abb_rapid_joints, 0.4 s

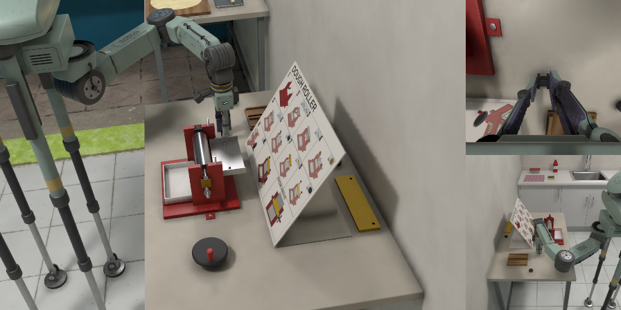R joints -49 96 82 119 -100 -94 -75, 635 -83 32, 0 0 -100, -6 100 0, 22. Torso joints 604. Base. Camera 532 -1299 889, 8 78 -62, 99 -14 -5
MoveAbsJ [-48.6,96.4,82.0,119.2,-99.7,-94.0,-74.7], vmax, fine, tool0;
g_MoveTo 22.3;
Set_torso [604.4];
Set_base [0.0,0.0,0.0];

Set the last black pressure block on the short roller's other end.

MoveAbsJ [-48.4,99.1,78.4,117.8,-103.6,-96.1,-74.4], vmax, fine, tool0;
g_MoveTo 12.2;
Set_torso [605.3];
Set_base [-0.1,0.0,0.0];
